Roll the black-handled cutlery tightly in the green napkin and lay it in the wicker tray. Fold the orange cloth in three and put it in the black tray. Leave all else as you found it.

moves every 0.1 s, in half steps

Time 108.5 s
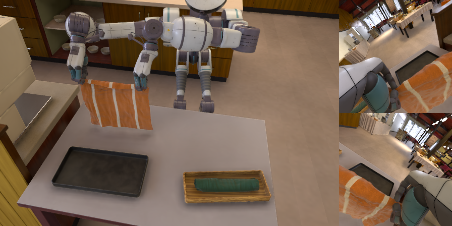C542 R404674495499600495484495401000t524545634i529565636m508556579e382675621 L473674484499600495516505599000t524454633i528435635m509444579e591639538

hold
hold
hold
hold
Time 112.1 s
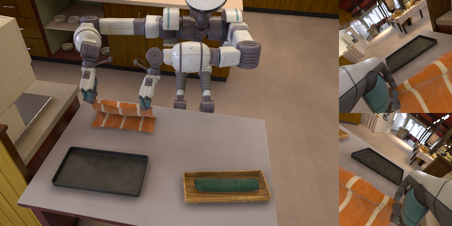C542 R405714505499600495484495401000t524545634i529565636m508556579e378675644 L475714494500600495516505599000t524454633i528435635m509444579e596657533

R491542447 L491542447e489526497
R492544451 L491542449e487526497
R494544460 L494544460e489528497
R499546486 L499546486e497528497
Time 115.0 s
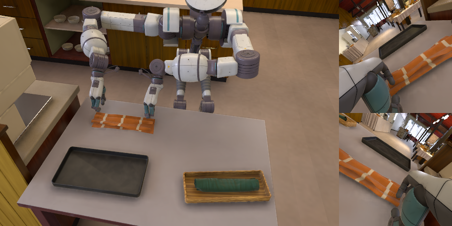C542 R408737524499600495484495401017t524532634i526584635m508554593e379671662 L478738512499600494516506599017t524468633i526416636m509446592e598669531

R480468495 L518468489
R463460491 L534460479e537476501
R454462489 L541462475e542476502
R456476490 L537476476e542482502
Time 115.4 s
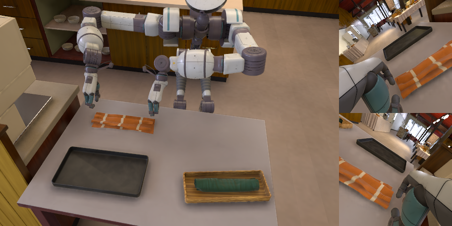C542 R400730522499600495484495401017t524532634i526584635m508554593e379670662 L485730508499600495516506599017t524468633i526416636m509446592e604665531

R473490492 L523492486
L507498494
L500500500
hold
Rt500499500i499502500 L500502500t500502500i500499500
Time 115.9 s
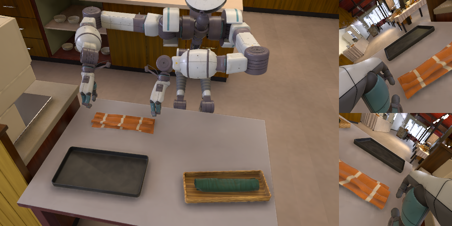C542 R398729521499600495484495401017t524532634i526584635m508554593e379670662 L487730507499600495516505599017t524468633i526416636m509446592e608664531

R507508496 L493510498i500498500
R516520490 L484520496500498500500
R529538483500498500500 L471536493
R536548479500496500500 L462548489500498500500
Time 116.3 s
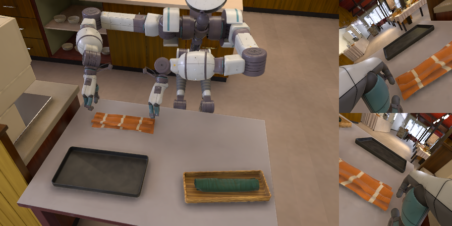C542 R402733519499600495485495401019t524531633i525586636m508554593e378671659 L483734506499600495515505599020t524470633i526414636m509446592e604667531

R536552479 L462552489500498500500e456528498
R533550482 L469548491e467522500
R520540489498498500500 L483540496499498502500e482518500
R509532496 L494530500e492518500
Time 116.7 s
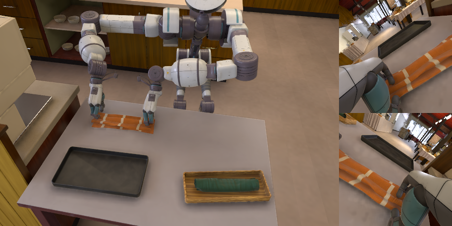C542 R408744515499600495487495401019t524531633i525586636m508554593e378674653 L477744504499600495514505599020t524470633i526414636m509446592e596672531

R502522501 L500524500
R500514500 L500516500500500500500
R500506500
R500506500
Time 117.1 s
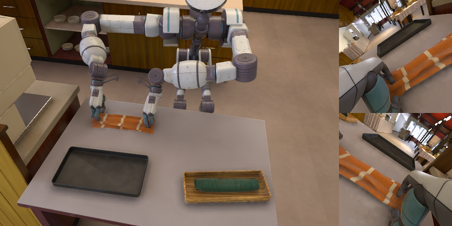C542 R408746516499600494487494401019t524531634i525586635m508554593e378674653 L477747504499600495513506599020t524470633i526414635m509446592e596674531

hold
Li499500500
R500504498502500500500t500502500i500498500 Lt500499500i499502500
R499504496t500505500i501495500 L499506496t500495500i500505500
R498504492 L498506490
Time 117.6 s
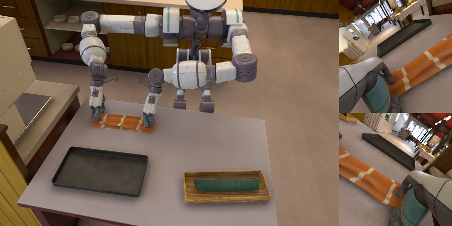C542 R408747515499600494486494401015t524534633i526584635m508554593e378674652 L477747504499600494513506599017t524468633i526416635m509446592e596674531

R499504486i500495501 L499506486i500504501
R499504480i500496501 L498504482i500504501
R498504476t500501500i500496501 L496502476i500504501
R496504476t500502500i500496501 L496502476t500498501i500504501
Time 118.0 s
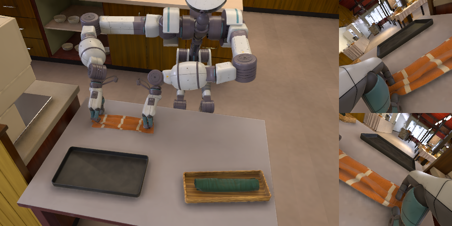C542 R408746511499600494487494401009t524536634i526577635m508554593e378675649 L476747500499600495513505599010t524465633i526423635m509446592e596675531

R496502483t500503500i500496501 L498502482t500497501i500504501
R497502488t500504500i500496501 L499502488t500496500i500504501
Ri500496501 L500504492t500496500i500504501
R499504496t500504500i501496501 L499504496t500496499i501505500
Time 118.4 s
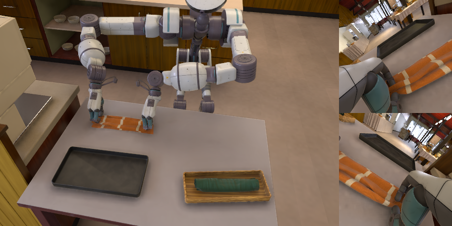C542 R407746509499600495487495401005t524538634i527572635m508554593e378676647 L476747498499600495514505599004t524462634i527429635m509446592e596675531

Rt500500499i501495500 Lt500496500i501505501
Ri501495500 Lt500495500i501505500
Rt500503499i500499500 Lt500495500i500502500
Rt500507498i500498499m500500498 Lt500499499
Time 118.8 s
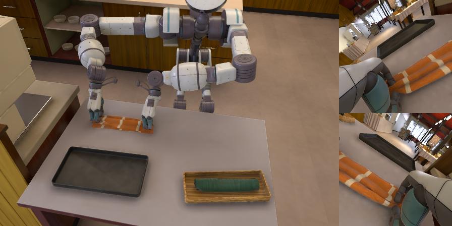C542 R408746509499600495487495401003t525538634i528568635m508554593e378676646 L476746498499600495513506599000t524459634i528432636m509446592e596675531

Rt500510497i500496497m500499496 Lt500496498i500503499m500500499
Rt500509497i501494497 Lt500494497i501506497m500501496
Rm500500496 Lt500492497i501507497
Rt500505498m500500496 Li501506497m500500496
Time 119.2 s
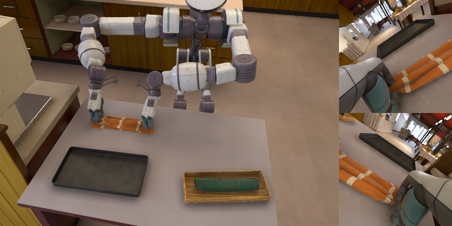C542 R408747509499600495487495401000t525544632i528566634m509554588e378676647 L476747498499600495513505599000t524458633i528435634m509446589e595675531

Ri501495498m500500496 Lt500492497m500500496
R498500499t500505498m500500496 L500502500i501506498m500500496
R498494499m500500496 L500494500m500500496
R498484499t500506498m500500496 L500486500m500500496e500484500
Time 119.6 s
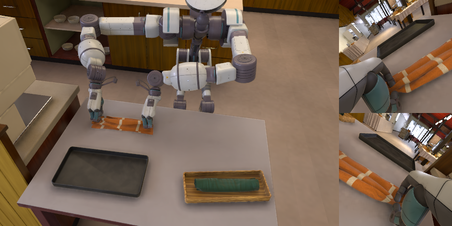C542 R407746509499600495487495401000t525544632i528566634m509554583e378676647 L476746498499600495513505599000t524458634i528435635m509446584e595675531

R500470500i501495498m500500496 L502472500m500500496e498478500
R500462502m500501497 L500462500t501492496i501506497m500500497e504478501
R500466500i501494498 L500464500m500499497e502480501
R500476500m500502499 L500476500
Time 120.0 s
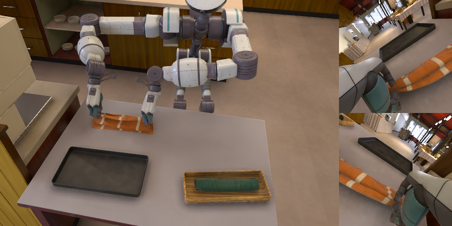C542 R407739509499600495487495401000t525545632i528566635m509555579e378676647 L476739498499600495513505599000t524458633i528435635m509445580e596670531

Rt500506498 L500488500m500498498
hold
R500500500t500507497i500494497
hold
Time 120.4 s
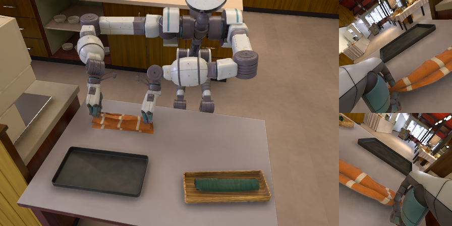C542 R407738509499600495487495401000t525545633i528566635m509556579e378675648 L476738498499600495513505599000t524458633i528435635m509444578e596670531

R500496500 L500498500
R500490500 L500490500
R500478500 L500478500
R500458500 L500458500
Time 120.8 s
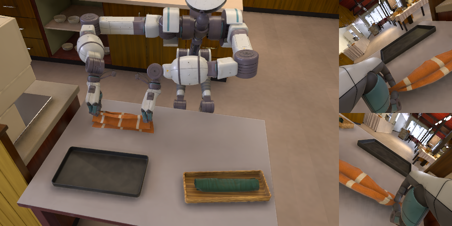C542 R407734509499600495487495401000t525545633i528566635m509556579e378675648 L476735498499600495514505599000t524458633i528435635m509444578e596669531

R500442500 L500442500e503464503
R500434498 L500434498
R500434494 L500432494
R498444476 L499444478
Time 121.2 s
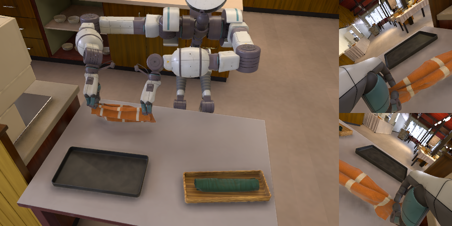C542 R407720508499600494487494401000t525545633i528566635m509556579e378674647 L476721497499600495514505599000t524458633i528435635m509444578e597662532

R496458451 L497458455e495478503
R493476423500498500500 L493476432500498500500e488486503
R491488403e512524406 L491486414e479502499
R491494395500498500500 L491492405500496500500e471508501
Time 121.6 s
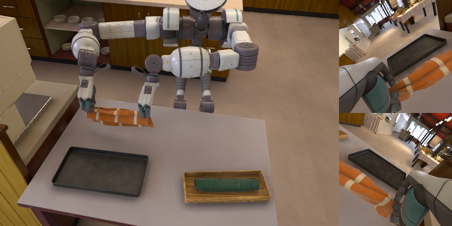C542 R406716491500600495488495401000t525545633i528566635m509556579e379679632 L474716482500600495512505599000t524458633i528435635m509444578e594659532

R492492393 L492492403e467506502
R493496399499498502500 L493494407498498500500e466510502
R493494405499496502500 L493496415e466510502
R492496428 L494498435498498500500
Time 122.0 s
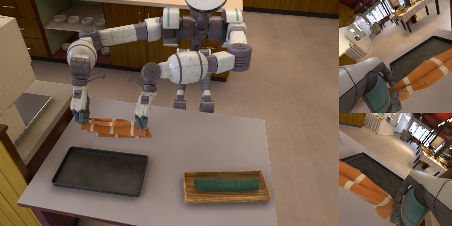C542 R404714470500600496490496401000t525545633i528566635m509556579e385682611 L473715463500600496511504599000t524458633i528435635m509444578e586661533

R495498454 L496498458
R497498480 L497498480
L499498496
hold
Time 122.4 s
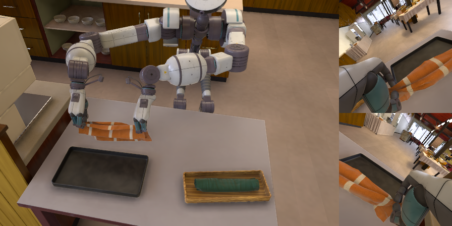C542 R404714466499600495490495401000t525545633i528566635m509556579e387683605 L473714459500600495510505599000t524458633i528435635m509444578e583662533

hold
R500502498
hold
B503500500
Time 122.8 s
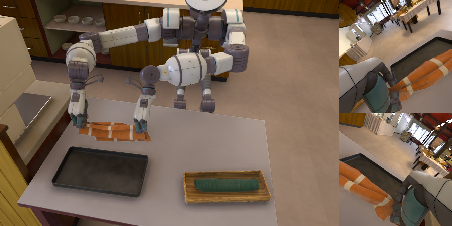C542 R404714465499600495490495401000t525545633i528566635m509556579e387683605 L473714459500600495510505599000t524458633i528435635m509444578e583662533

B512498500
B526495500
B541493500
B551491499
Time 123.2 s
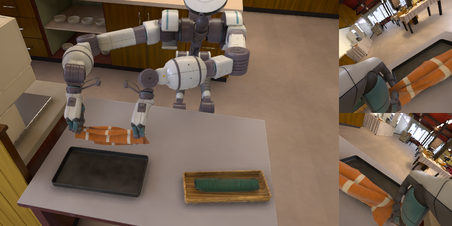C542 R401713454499600494490494401000t525545633i528566635m509556579e385683595 L470714447500600494510506599000t524458633i528435635m509444578e582662523

B556490499
B556491500
B550492500
B538494500
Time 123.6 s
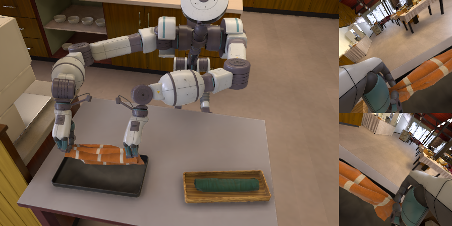C542 R397714430499600495490495401000t525545633i528566635m509556579e381683572 L466715423500600495510505599000t524458633i528435635m509444578e577662500

B524496500
L500494508498500500500
hold
hold
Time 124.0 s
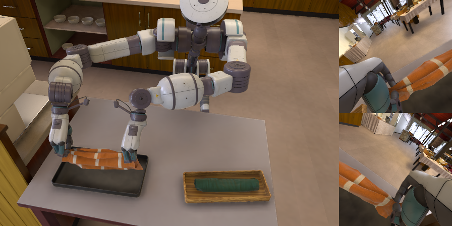C542 R397714426499600495490495401000t525545633i528566635m509556579e380683565 L466714420500600495510505599000t524458633i528435635m509444578e577662494

hold
hold
hold
hold
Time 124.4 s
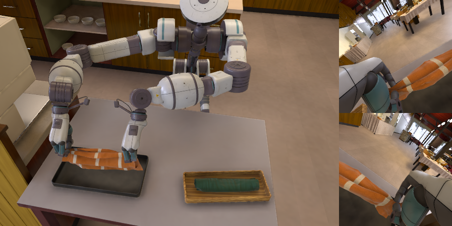C542 R397714426499600495490495401000t525545633i528566635m509556579e380683566 L466715419500600495510505599000t524458633i528435635m509444578e577662494

hold
hold
hold
hold
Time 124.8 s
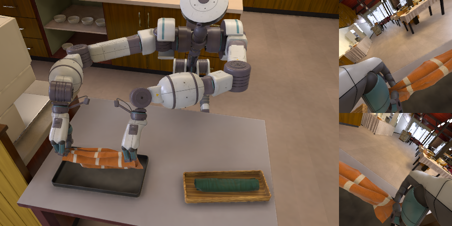C542 R397714426499600495490495401000t525545633i528566635m509556579e380683566 L466714419500600495510505599000t524458633i528435635m509444578e577662494

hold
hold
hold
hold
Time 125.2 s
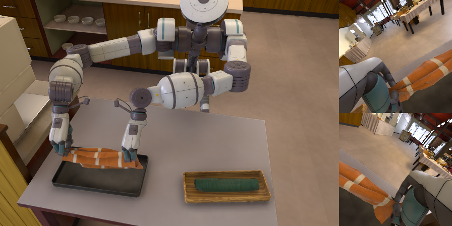C542 R397714426499600495490495401000t525545633i528566635m509556579e380683566 L466714420500600495510505599000t524458633i528435635m509444578e577662494

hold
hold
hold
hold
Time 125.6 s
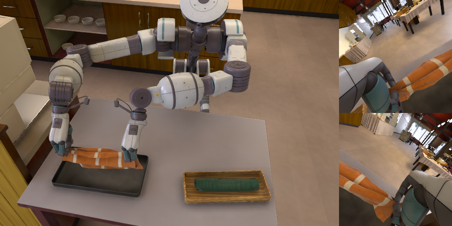C542 R397714426499600495490495401000t525545633i528566635m509556579e380683566 L466714419500600495510505599000t524458633i528435635m509444578e577662494

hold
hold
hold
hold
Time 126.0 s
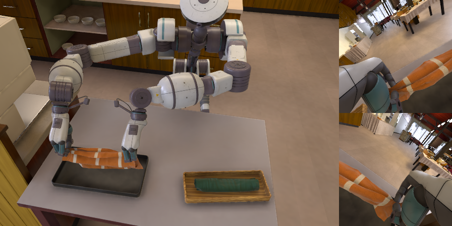C542 R397714426499600495490495401000t525545633i528566635m509556579e380683566 L466714419500600495510505599000t524458633i528435635m509444578e577662494

R496506493 L498504490
R491512482500502500500 L494512477500502500500
R486522468500504500500 L490522459500504500500
R484528459500506500500 L488528445500504500500
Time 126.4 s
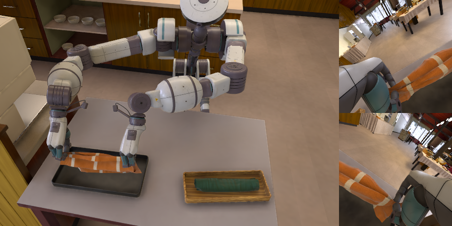C542 R394717422499600495488495401000t525545633i528566635m509556579e382684563 L464717413500600495512505599000t524458633i528435635m509444578e573664494

R484534459500506500500 L486532446500504500500
R484534469500504500500 L488534453498504500500
R491532490 L493532481498504500500e488514503
R497528511498502500500 L501532506
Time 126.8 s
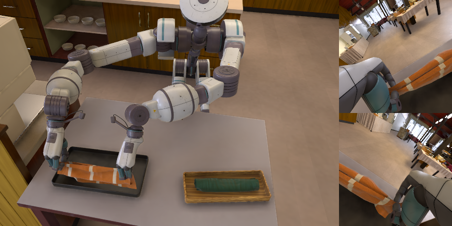C542 R392724417499600495486495401000t525545633i528566635m509556579e384687557 L462725406500600495515505599000t525458633i528435635m509444578e566669495

R503526530 L505526528
R506524540 L508526539
R506526542 L508526541
R504530542 L506532542e533524494
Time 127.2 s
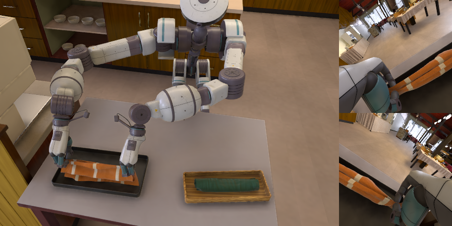C542 R393730425499600494485494401000t525545633i528566635m509556579e381688565 L464730414500600494515506599000t525458633i528435635m509444578e573671494

R504534540 L505534538e530538495
R505534536 L505534536
R504532534 L506532532
R505530530 L505530530
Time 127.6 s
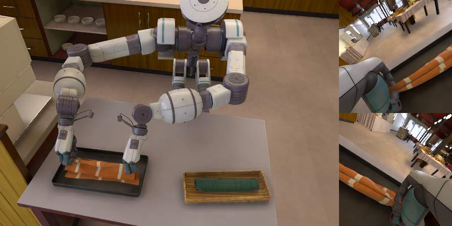C542 R394737433499600494485494401000t525545633i528566635m509556579e378688573 L465738422500600494515506599000t525458633i528435635m509444578e578678492

R502524524 L504524524
R502516516 L504516516
R500508506 L501508506
hold
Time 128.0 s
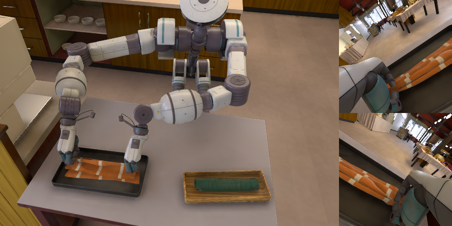C542 R395740435499600495485494401000t525545633i528566635m509556579e377688577 L465740425500600495515505599000t525458633i528435635m509444578e580680492

R500500500
hold
Ri501494497 Lm500500501
R500498500t500501499i500501499m500499503 Lt500498498i500498499m500501504
Rt500489502i498515501m500498509 L502498500t500509501i498484501m500501507
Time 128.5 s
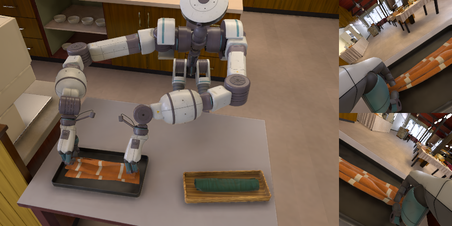C542 R395740435499600495485495401000t525544633i528567635m509555581e377688577 L465740425500600495515505599000t524458633i528434634m509444581e579680492

Rt500481500i497524500m500500510 Lt500513499i497479501m500502510
R500498502t499482501 L501498504t500516502i497478501m499500508
R501494514t500489500i499513500m500500506 L501496514t500511501m499500507
R504490526t500496500 L502492526t500506500i499493500m500500505
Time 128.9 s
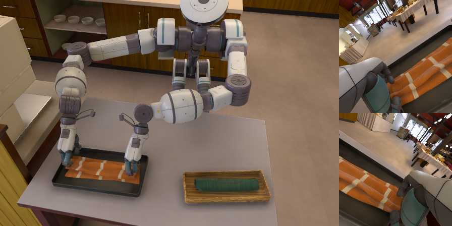C542 R395739437499600495485495401027t524526634i525591635m509555591e376687578 L466740426500600495515505599026t524474634i525410635m508445591e580679492

R506488533i500502500m500499503 L504488534
R504486532 L504486534m500500501
R501484520 L503482522e510484500
R502478510 L500478508e506480500
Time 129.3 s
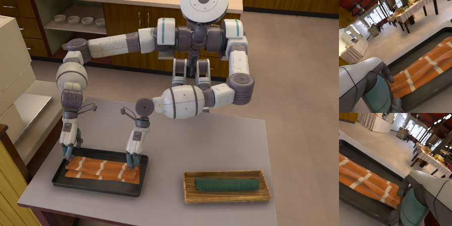C542 R396736443499600494485494401028t524525633i525592635m509554593e375685583 L466736432499600494515506599028t524475633i524408635m508446593e583678492

R501462506 L501462504e506476500
R502446508 L504448507e506470500
R503432514 L514432513e515460500
R503426520 L521426517
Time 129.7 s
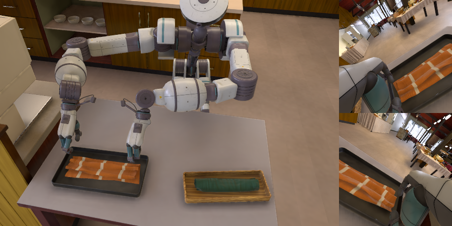C542 R396724445499600494485494401028t524525633i525592635m509554593e374683585 L468724434499600494515506599028t524475633i524408635m508446593e585671492

R504426524 L530426519
R504434524 L533432518
R502448518 L528450514e533470502
R503468512 L518468508
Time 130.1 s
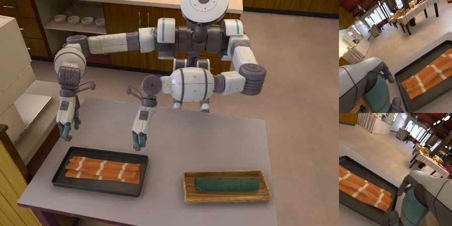C542 R397711450499600494485494401028t524525633i525592635m509554593e374680587 L474711438499600494515506599028t524475633i524408635m508446593e592664492

R501486506 L507484504
R498496500
hold
hold
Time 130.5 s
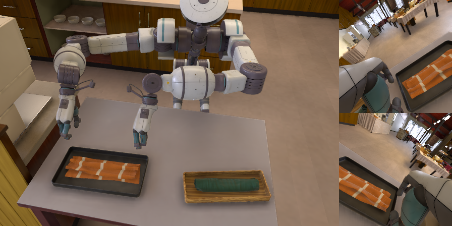C542 R397710450499600495485495401028t524525633i525592635m509554593e374680588 L475710438500600495515505599028t524475633i524408635m508446593e593663492

hold
hold
hold
hold
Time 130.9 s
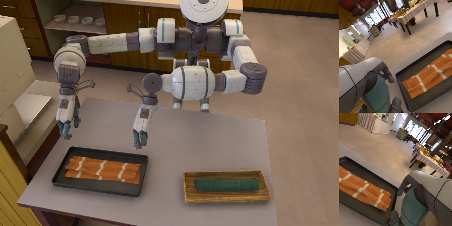C542 R397710450499600495485495401028t524525633i525592635m509554593e374680588 L475710438500600495515505599028t524475633i524408635m508446593e593663492

hold
hold
hold
hold
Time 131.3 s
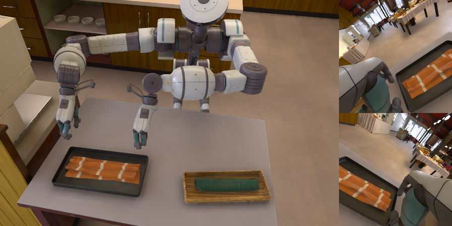C542 R397710450499600495485495401028t524525633i525592635m509554593e374680588 L475710438500600495515505599028t524475633i524408635m508446593e593663492

done
